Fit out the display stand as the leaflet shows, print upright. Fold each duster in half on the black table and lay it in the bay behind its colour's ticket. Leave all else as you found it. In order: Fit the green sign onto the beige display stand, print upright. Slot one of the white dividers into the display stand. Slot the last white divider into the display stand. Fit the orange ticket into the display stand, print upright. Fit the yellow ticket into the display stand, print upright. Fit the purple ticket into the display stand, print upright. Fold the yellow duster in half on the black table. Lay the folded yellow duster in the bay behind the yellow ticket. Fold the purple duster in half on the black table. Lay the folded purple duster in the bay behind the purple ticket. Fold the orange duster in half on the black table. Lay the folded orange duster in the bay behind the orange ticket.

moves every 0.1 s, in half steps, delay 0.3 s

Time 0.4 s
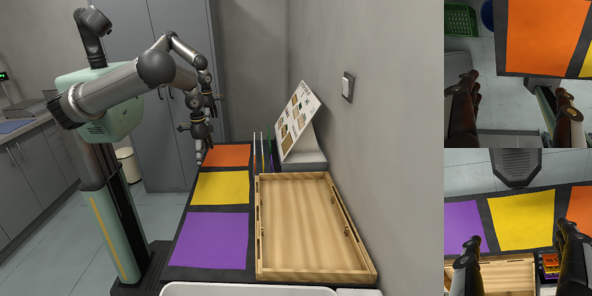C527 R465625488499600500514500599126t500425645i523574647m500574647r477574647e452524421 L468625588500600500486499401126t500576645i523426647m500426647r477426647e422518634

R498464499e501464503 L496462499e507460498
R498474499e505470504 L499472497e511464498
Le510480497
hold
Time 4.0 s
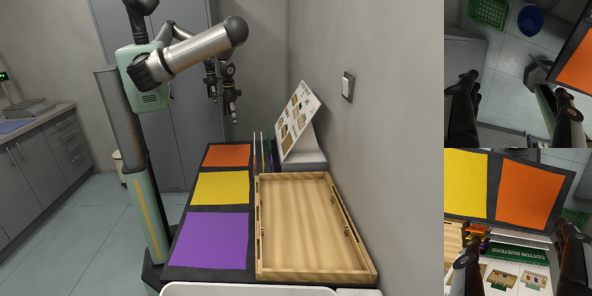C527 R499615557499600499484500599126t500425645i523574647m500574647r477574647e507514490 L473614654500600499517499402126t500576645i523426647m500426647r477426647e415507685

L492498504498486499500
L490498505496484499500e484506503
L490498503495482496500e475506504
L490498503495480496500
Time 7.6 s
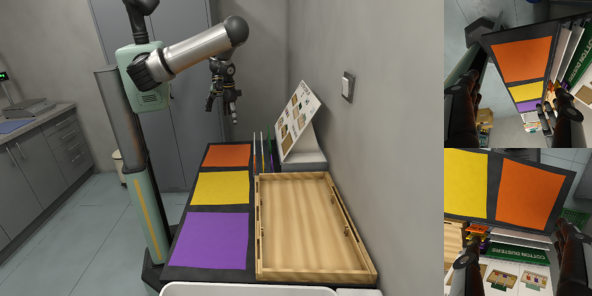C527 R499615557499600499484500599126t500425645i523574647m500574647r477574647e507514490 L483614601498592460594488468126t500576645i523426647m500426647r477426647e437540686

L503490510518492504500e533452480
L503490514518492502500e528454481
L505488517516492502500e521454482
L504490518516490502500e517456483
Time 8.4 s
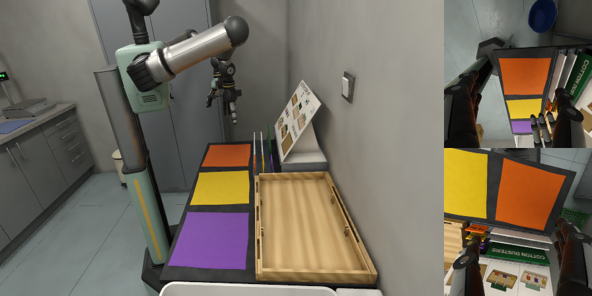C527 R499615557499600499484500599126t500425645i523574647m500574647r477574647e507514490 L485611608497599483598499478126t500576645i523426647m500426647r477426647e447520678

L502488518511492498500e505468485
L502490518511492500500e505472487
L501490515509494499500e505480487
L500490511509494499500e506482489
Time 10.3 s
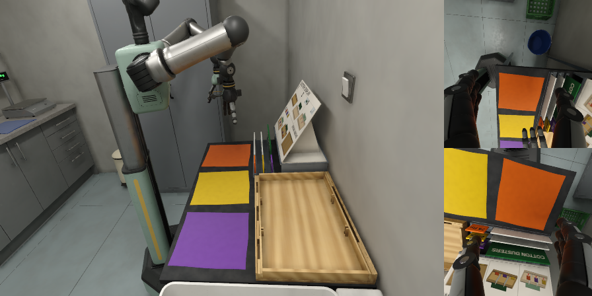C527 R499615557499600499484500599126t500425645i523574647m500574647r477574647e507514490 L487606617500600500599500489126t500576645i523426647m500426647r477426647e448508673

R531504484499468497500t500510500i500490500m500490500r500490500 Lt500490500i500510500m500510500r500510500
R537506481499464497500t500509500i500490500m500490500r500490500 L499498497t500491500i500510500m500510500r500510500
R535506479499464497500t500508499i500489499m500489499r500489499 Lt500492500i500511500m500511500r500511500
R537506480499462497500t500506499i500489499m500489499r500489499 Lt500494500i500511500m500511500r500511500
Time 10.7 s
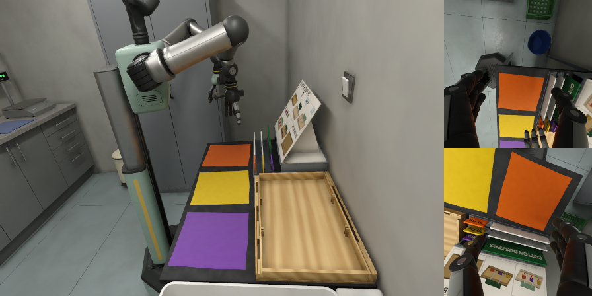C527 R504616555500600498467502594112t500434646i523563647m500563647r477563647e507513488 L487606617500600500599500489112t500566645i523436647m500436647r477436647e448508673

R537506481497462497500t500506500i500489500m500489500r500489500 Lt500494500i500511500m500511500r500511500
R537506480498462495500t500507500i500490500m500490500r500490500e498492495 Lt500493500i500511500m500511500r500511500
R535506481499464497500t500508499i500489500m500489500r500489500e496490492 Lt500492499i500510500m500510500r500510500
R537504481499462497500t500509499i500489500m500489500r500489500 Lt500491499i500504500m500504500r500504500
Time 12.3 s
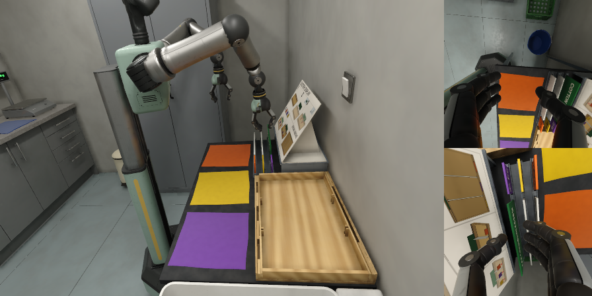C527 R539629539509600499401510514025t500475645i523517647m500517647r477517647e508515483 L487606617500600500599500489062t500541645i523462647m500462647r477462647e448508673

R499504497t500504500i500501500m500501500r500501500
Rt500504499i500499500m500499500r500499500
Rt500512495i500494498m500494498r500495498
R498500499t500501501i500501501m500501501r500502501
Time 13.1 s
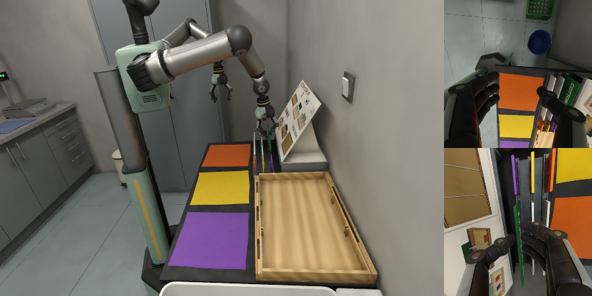C527 R541635539510599499401510512012t500484644i523514646m500514646r477515646e509520483 L487606617500600500599500489065t500542645i523460647m500460647r477460647e448508673

R508514567
R510518578
R510522578 L498500499
R507526562
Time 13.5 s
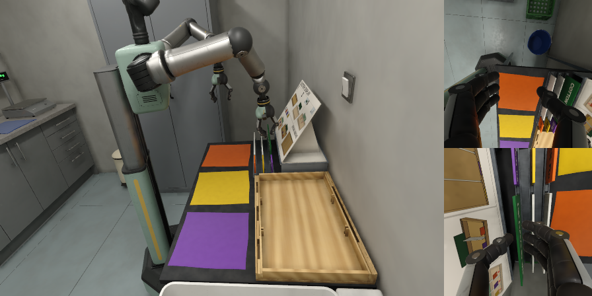C527 R543637548510599499401510511016t500482645i523516646m500516646r477516646e510524492 L487606617500600500599500489065t500542645i523460647m500460647r477460647e448508673

R505534538
R505536515
R502534501
R501524496
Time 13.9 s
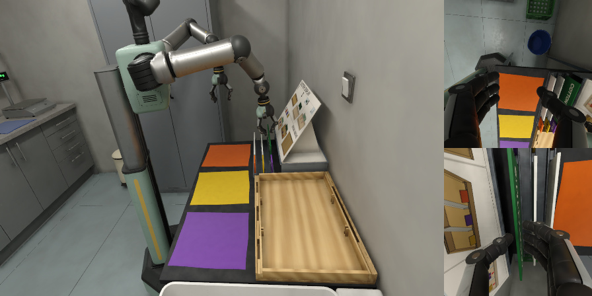C527 R545644562510599498401510511016t500482645i523516646m500516646r477516646e509531506 L487606617500600500599500489065t500542645i523460647m500460647r477460647e448508673

hold
hold
hold
hold
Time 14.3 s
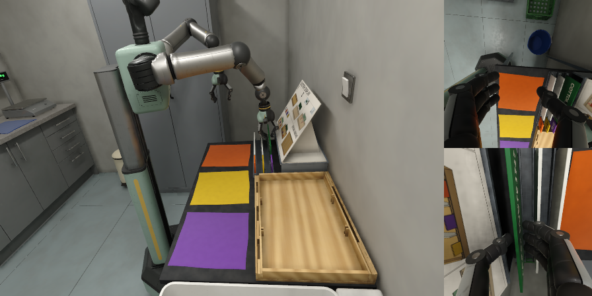C527 R546649562510599499401510511016t500482645i523516646m500516646r477516646e509535507 L487606617500600500599500489065t500542645i523460647m500460647r477460647e448508673

hold
R498496495
hold
R497498497
hold
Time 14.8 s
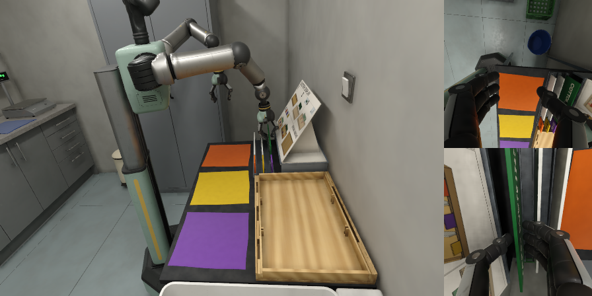C527 R546649562510599499401510511016t500482645i523516646m500516646r477516646e509535507 L487606617500600500599500489065t500542645i523460647m500460647r477460647e448508673

hold
Rt500502500i500499500m500499500r500499500
Rt500505500i500495500m500495500r500496500
hold
Rt500505500i500495500m500495500r500495500
Rt500505500i500495500m500495500r500495500
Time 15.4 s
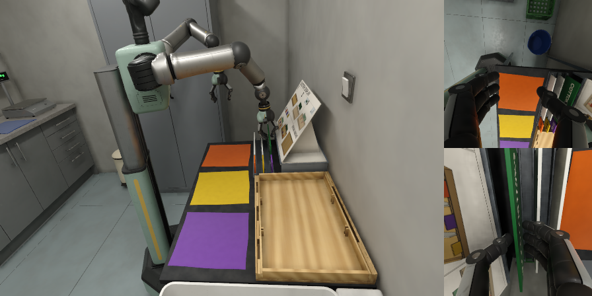C527 R545649562510599499401510511014t500484645i523515647m500515647r477515646e509535507 L487606617500600500599500489065t500542645i523460647m500460647r477460647e448508673

Rt500505500i500495500m500495500r500495500
Rt500501500i500495500m500495500r500495500
Ri500499500m500499500r500499500
Rt500508496i500497498m500497498r500498498
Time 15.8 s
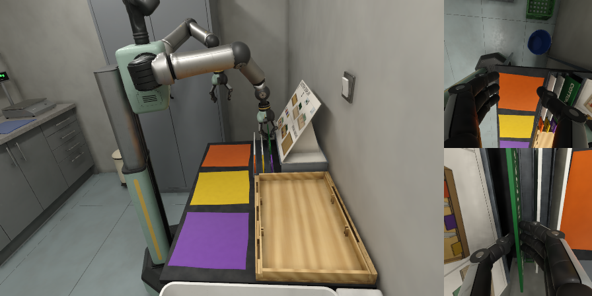C527 R545649562510599499401510511004t500488645i523510647m500510647r477510647e509535507 L487606617500600500599500489065t500542645i523460647m500460647r477460647e448508673

Rt500514493i500495497m500495497r500496497
Rt500518491i500492496m500492496r500493496
Rt500516492r500493497
R496494499
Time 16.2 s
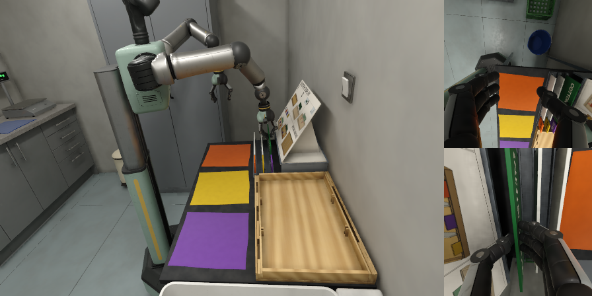C527 R545649562510599499401510511002t500489645i523509647m500509647r477509646e509535507 L487606617500600500599500489065t500542645i523460647m500460647r477460647e448508673

R494480498t500515493
R492462497
R490444498e498462495
R486434497e496452494
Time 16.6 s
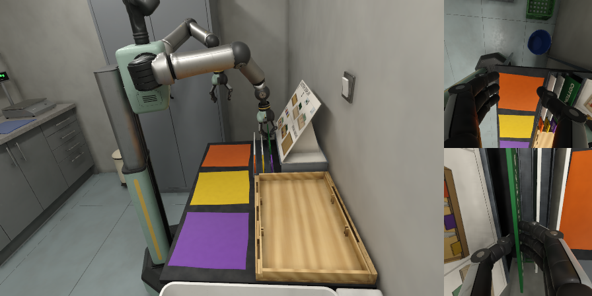C527 R545648562510599499401510511001t500490644i523509646m500509646r477509646e509534507 L487606617500600500599500489065t500542645i523460647m500460647r477460647e448508673

R486416497
R484406490
R484428456
R486456422
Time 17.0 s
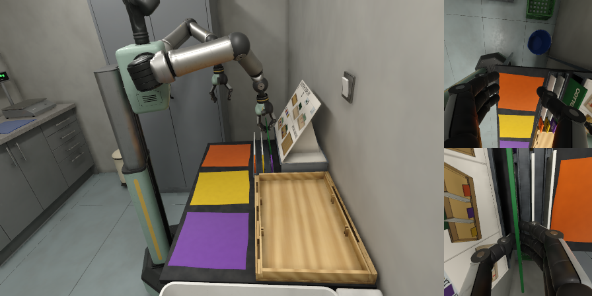C527 R543633562511599499401511511001t500490644i523509646m500509646r477509646e508523504 L487606617500600500599500489065t500542645i523460647m500460647r477460647e448508673

R487482402500500500500
R488494393e494482411
R488500391e490486411
R487500395e486492410
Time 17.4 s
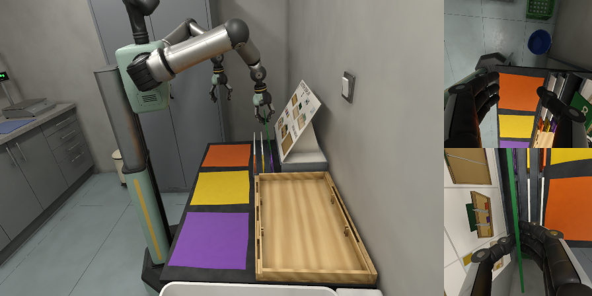C527 R540623549511599499401511511001t500490644i523509646m500509646r477509646e508515488 L487606617500600500599500489065t500542645i523460647m500460647r477460647e448508673

R487498395e482494410
R487498395499500497500e478508407
R487500395e474520403
R488502393e469532399
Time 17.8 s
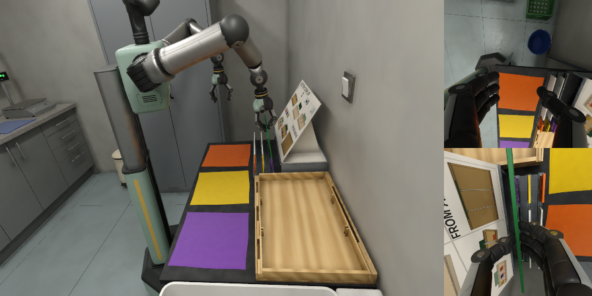C527 R538623525511599499401511511001t500490644i523509646m500509646r477509646e504512467 L487606617500600500599500489065t500542645i523460647m500460647r477460647e448508673

R490500394e462534401
R487500395
R487500395e447530411
R489498396499500497500
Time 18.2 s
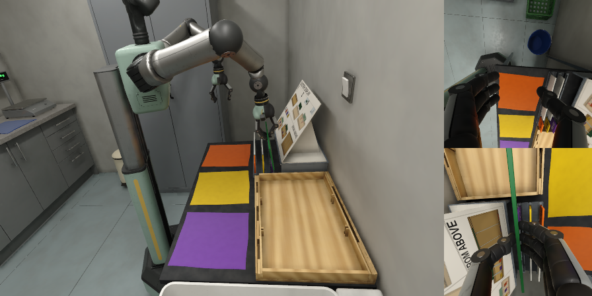C527 R536623503512599499401512511001t500490644i523509646m500509646r477509646e497518445 L487606616500600500599500489065t500542645i523460647m500460647r477460647e448508673

R488500393
R487500395
R491500397
R499500397499500497500
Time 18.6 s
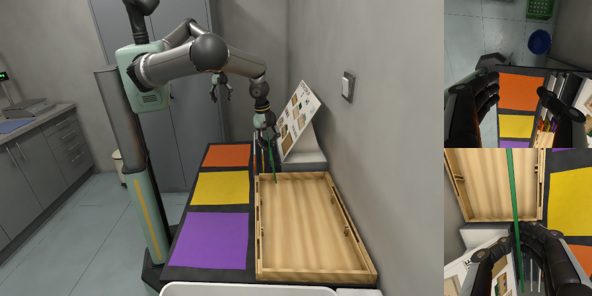C527 R533623480513599499401513510001t500490644i523509646m500509646r477509646e483523426 L487606616500600500599500489065t500542645i523460647m500460647r477460647e448508673

R514504399
R529508404499500497500
R548512415498500495500
R563516425496502494500e514514507
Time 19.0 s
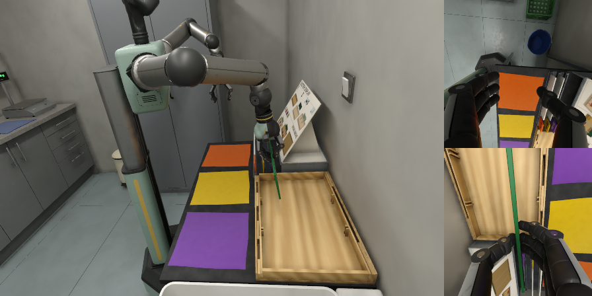C527 R534624457514599499401514510001t500490644i523509646m500509646r477509646e470529414 L487606616500600500599500489065t500542645i523460647m500460647r477460647e448508673

R577516441496502494500e532516518
R586518450496500492500e547512530
R590518458496500492500e556504539
R589516460496502492500t500514494i500491496m500491496r500492497
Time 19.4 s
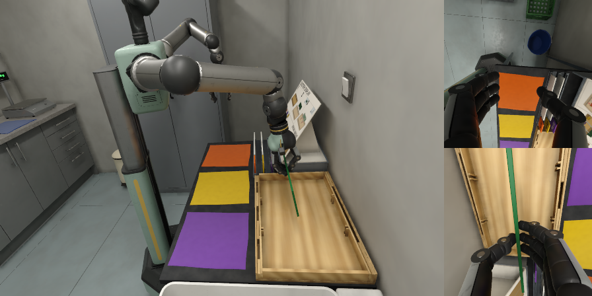C527 R547628440517599497402517511001t500490644i523509646m500509646r477509646e471532415 L487606616500600500599500489065t500542645i523460647m500460647r477460647e448508673

R586516463496502492500
R578514467496500492500
R562510476
R545506482498500495500
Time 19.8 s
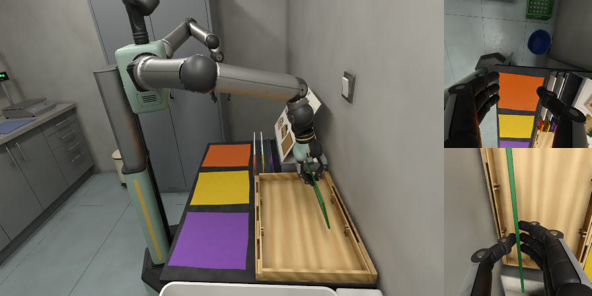C527 R567633430521598495403521511001t500490644i523509646m500509646r477509646e483534424 L487606616500600500599500489065t500542645i523460647m500460647r477460647e448508673

R524502492
R512500496
hold
hold
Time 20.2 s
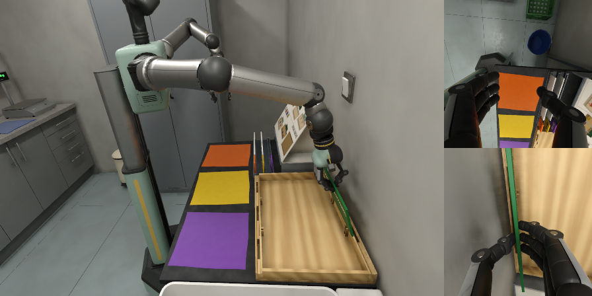C527 R577635426523597494403524510001t500490645i523509646m500509646r477509646e489536430 L487606616500600500599500489065t500542645i523460647m500460647r477460647e448508673

hold
hold
hold
hold
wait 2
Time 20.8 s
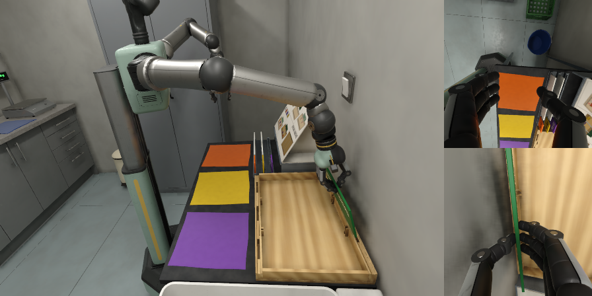C527 R578636425524597494404524510001t500490645i523509646m500509646r477509646e491537432 L487606616500600500599500489065t500542645i523460647m500460647r477460647e448508673

hold
R496496505
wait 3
R505502504498502499500
R514508507
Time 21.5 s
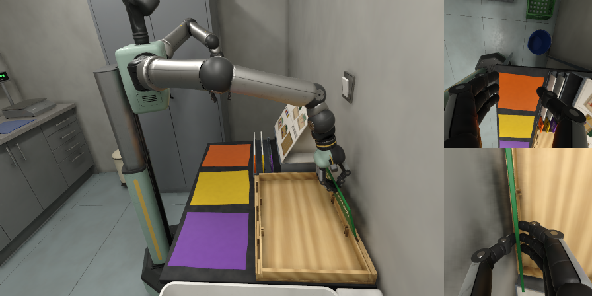C527 R578636426524597494404524510001t500490645i523509646m500509646r477509646e491537432 L487606616500600500599500489065t500542645i523460647m500460647r477460647e448508673

R511512506500502500500
R503512503
R499508504
R495506507
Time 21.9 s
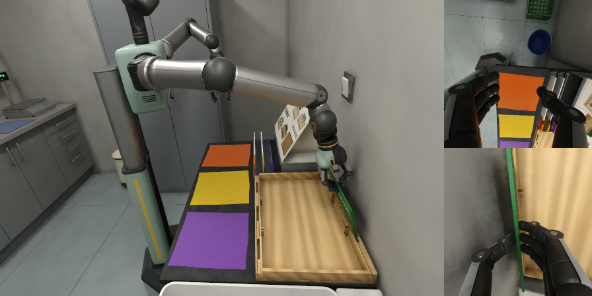C527 R581638426524597493404524511001t500490645i523509646m500509646r477509646e493539435 L487606616500600500599500489065t500542645i523460647m500460647r477460647e448508673

R497504509
R498500510
R500500506503500499500
R498502499504498499500
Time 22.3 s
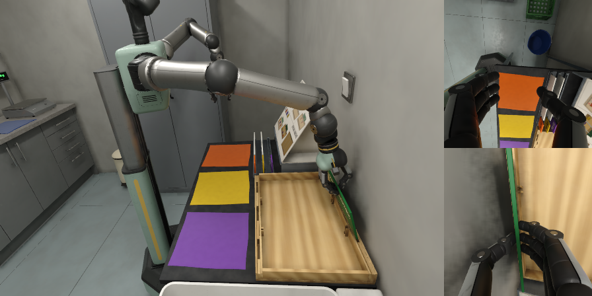C527 R581640427524597493404524512001t500490645i523509646m500509646r477509646e494540436 L487606616500600500599500489065t500542645i523460647m500460647r477460647e448508673

R497504497504498499500
R497502497505498498500
hold
hold
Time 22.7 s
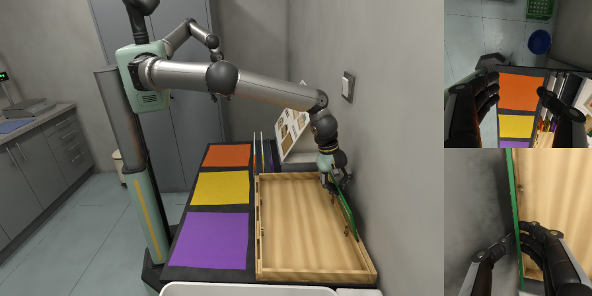C527 R581641427524597496404524512001t500490645i523508646m500509646r477509646e494541436 L487606616500600500599500489065t500542645i523460647m500460647r477460647e448508673

hold
R499498502499500496500t500512495i500492497
R502498501498500489500t500510496i500494497m500493497r500494497
R504496501497498480500t500508497i500495498r500494498
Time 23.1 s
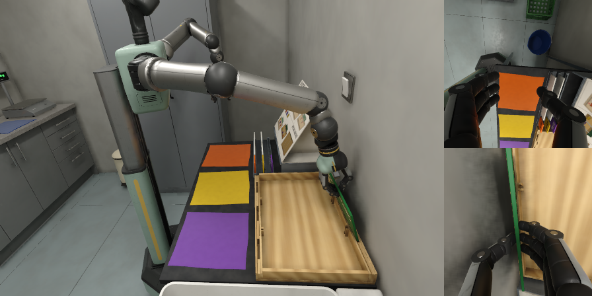C527 R581641427525597497404525511001t500490645i523508646m500509646r477509646e493541435 L487606616500600500599500489065t500542645i523460647m500460647r477460647e448508673

R506496500495498473500t500507497m500494498r500495498
R507500498496500471500t500507497i500496498m500495498r500496498
R507504498496500471500t500507497i500496499r500497499
R507506498498500476500t500507497i500497499m500496498r500498499
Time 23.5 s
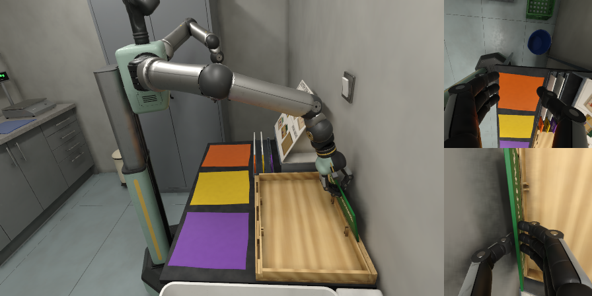C527 R583641427537593495408538510002t500489645i523509646m500509646r477509646e487541428 L487606616500600500599500489065t500542645i523460647m500460647r477460647e448508673

R504508499499500478500t500507497m500497499r500498500
R504510499498500482500
R503510499497500484500i500498500r500499500
R500510500499500485500
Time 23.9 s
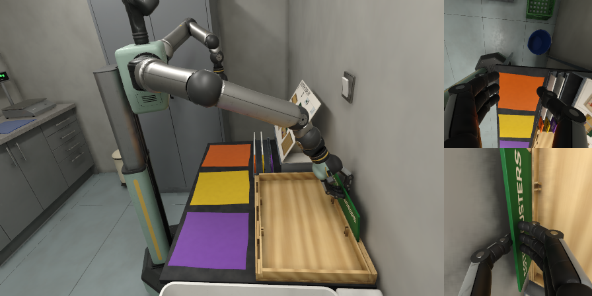C527 R585643426553584493416554509004t500487646i523509646m500509646r477509646e481544422 L487606616500600500599500489065t500542645i523460647m500460647r477460647e448508673

R501508498498500487500m500497499
R500504500
hold
hold
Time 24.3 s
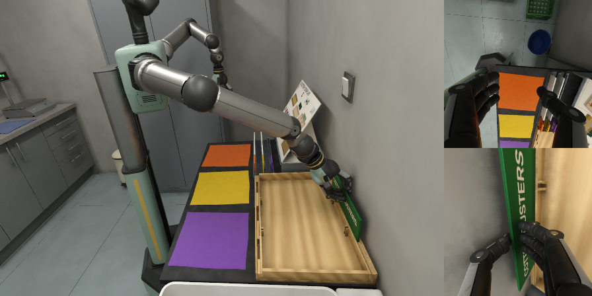C527 R585646426561579492421561509007t500485647i523510647m500510646r477510646e478546420 L487606616500600500599500489065t500542645i523460647m500460647r477460647e448508673

Rt500505499i500498500m500498500r500499500
Rt500501500i500499500m500499500r500499500
Rt500499500i500501500m500501500r500501500
hold
Rt500498500i500501500m500501500r500501500
Rt500497500i500501500m500501500r500501500
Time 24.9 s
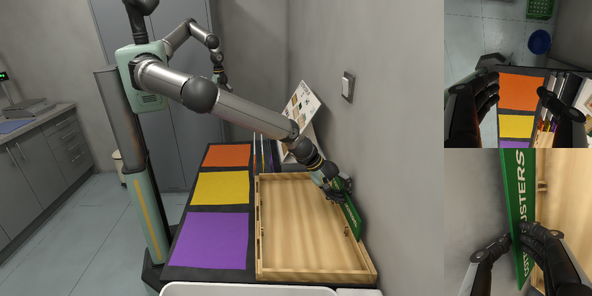C527 R585646426561579492422562508008t500485647i523510647m500510647r477510647e478547420 L487606616500600500599500489065t500542645i523460647m500460647r477460647e448508673

Rt500493499i500505499m500505499r500505499
Rt500491499i500508499m500508499r500509499
Rt500491499r500508500
Rt500491499i500503500m500503500r500503500
hold
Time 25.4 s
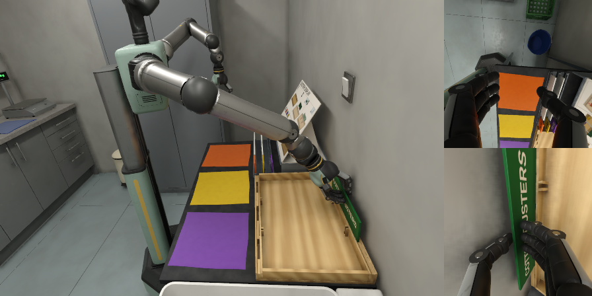C527 R586646426562578492422562508013t500484645i523514647m500514646r477514646e478547420 L487606616500600500599500489065t500542645i523460647m500460647r477460647e448508673

Rt500492501
R499494502r500499500
R497488503
R494478504t500493502
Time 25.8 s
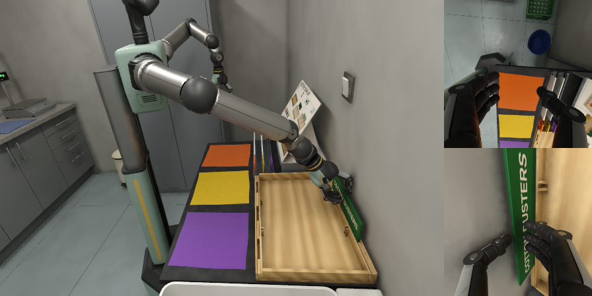C527 R585646426562578492422562508021t500481643i523519646m500519646r477519646e478547420 L487606616500600500599500489065t500542645i523460647m500460647r477460647e448508673

R492464504t500493503
R479454510e484476486
R460446522t500496502
R440448536t500502500
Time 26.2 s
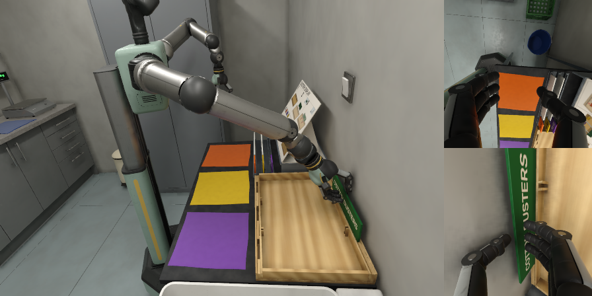C527 R585644426562578492422563508023t500478644i523519646m500519646r477519646e476545418 L487606616500600500599500489065t500542645i523460647m500460647r477460647e448508673

R426458552501500504500t500505499
R419476564501500509500t500506499
R421496571502498513500
R421510576503498516500
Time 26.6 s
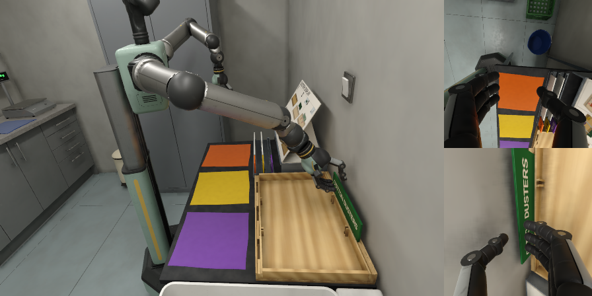C527 R576633432562578492422562508026t500475646i523519646m500519646r477519646e466541412 L487606616500600500599500489065t500542645i523460647m500460647r477460647e448508673

R421514576503500516500
R419516577501500515500
R421514576502500513500e524494511
R419514575502500513500e530490517
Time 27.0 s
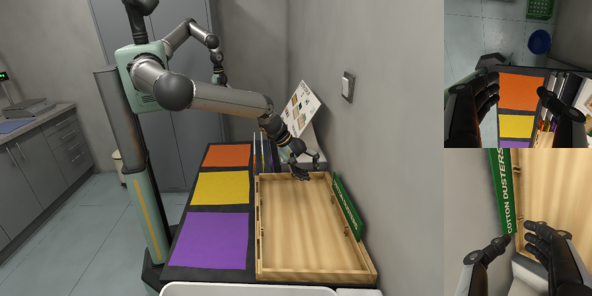C527 R558633447555584494417555509022t500479645i523519646m500519646r477519646e464540410 L487606616500600500599500489065t500542645i523460647m500460647r477460647e448508673

R421514578501500515500
R426516581501500515500
R432516586503500516500
R443514592503500516500
